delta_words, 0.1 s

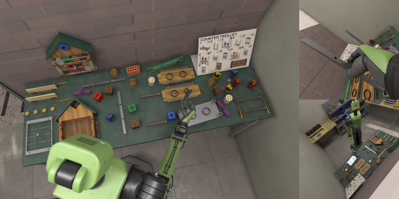R 207 1117 456, -25 -1 97, 97 -2 25, 12, tips 15 33 124, 22 60 126, 5 60 125, -10 36 60. Base. Camera 1381, -1 92 38, 100 1 0

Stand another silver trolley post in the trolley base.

R left 5 down 2 away 2 tipaway 1 close 11t506538480i498479491m500483490r500500500 B500500500
